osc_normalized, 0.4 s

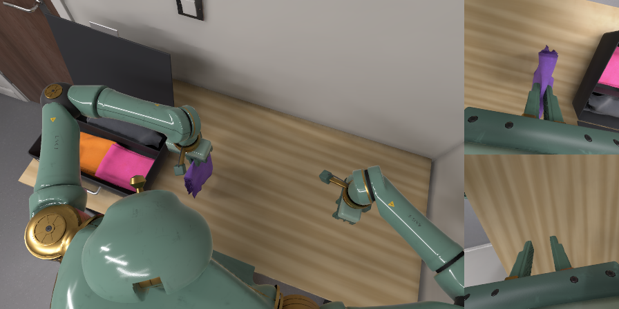R 395 -314 992, 1 0 -100, 100 0 1, 30. L 377 114 1008, 1 -7 -100, 1 100 -7, 8. Base. Camera 76 -100 1838, 39 13 -91, 36 -93 2

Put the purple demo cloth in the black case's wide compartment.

[0.000, 0.000, 0.000, 0.000, 0.000, 0.000, 0.46, -0.112, 0.260, -0.019, -0.034, 0.003, 0.004, 0.87, 0.000, 0.000, 0.000]
